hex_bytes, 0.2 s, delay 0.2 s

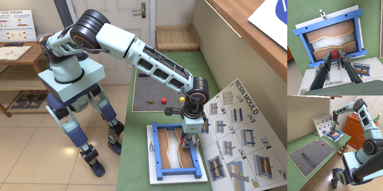R 150 608 347, 0 100 -1, -3 1 100, 28. Base. Camera 709, -3 70 72, 100 4 0

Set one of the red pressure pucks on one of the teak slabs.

7FF7F28A97F2818800DD1800800800
